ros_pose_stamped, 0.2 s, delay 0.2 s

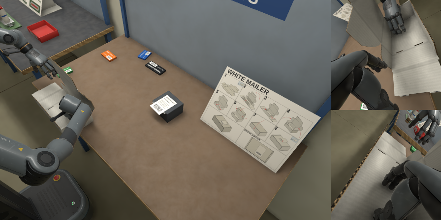R 401 -31 878, 1 0 -100, 9 100 0, 52, tips 17 10 123, 26 78 124, 6 81 124, -16 81 121. L 433 287 951, -1 -1 -100, -41 91 -1, 96, tips 17 12 122, 29 -102 125, 6 -106 124, -18 -106 121. Base. Camera 285 -877 1811, 42 46 -78, 74 -68 0
right_pose: {position: {x: 0.4013, y: -0.0307, z: 0.8783}, orientation: {x: 0.047, y: 0.999, z: 0.001, w: 0.003}}
right_gripper: {position: 0.0525}
right_thumb: {thumb_x: 0.0167, thumb_y: 0.0101, thumb_z: 0.1230}
right_index: {index_x: 0.0264, index_y: 0.0777, index_z: 0.1239}
right_middle: {middle_x: 0.0056, middle_y: 0.0805, middle_z: 0.1239}
right_ring: {ring_x: -0.0156, ring_y: 0.0811, ring_z: 0.1212}
left_pose: {position: {x: 0.4332, y: 0.2870, z: 0.9514}, orientation: {x: 0.208, y: -0.978, z: 0.006, w: 0.004}}
left_gripper: {position: 0.0960}
left_thumb: {thumb_x: 0.0171, thumb_y: 0.0116, thumb_z: 0.1223}
left_index: {index_x: 0.0287, index_y: -0.1023, index_z: 0.1247}
left_middle: {middle_x: 0.0056, middle_y: -0.1059, middle_z: 0.1243}
left_ring: {ring_x: -0.0179, ring_y: -0.1062, ring_z: 0.1212}
base: {forward: 0.0000, left: 0.0000, turn_left: 0.000}

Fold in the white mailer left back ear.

right_pose: {position: {x: 0.4003, y: -0.0331, z: 0.8651}, orientation: {x: 0.046, y: 0.999, z: 0.008, w: 0.002}}
right_gripper: {position: 0.0508}
right_thumb: {thumb_x: 0.0166, thumb_y: 0.0139, thumb_z: 0.1238}
right_index: {index_x: 0.0264, index_y: 0.0797, index_z: 0.1245}
right_middle: {middle_x: 0.0056, middle_y: 0.0806, middle_z: 0.1241}
right_ring: {ring_x: -0.0156, ring_y: 0.0817, ring_z: 0.1211}
left_pose: {position: {x: 0.4386, y: 0.2927, z: 0.9504}, orientation: {x: 0.195, y: -0.981, z: -0.005, w: -0.004}}
left_thumb: {thumb_x: 0.0174, thumb_y: 0.0130, thumb_z: 0.1218}
left_index: {index_x: 0.0293, index_y: -0.1060, index_z: 0.1232}
left_middle: {middle_x: 0.0056, middle_y: -0.1073, middle_z: 0.1240}
left_ring: {ring_x: -0.0183, ring_y: -0.1070, ring_z: 0.1212}
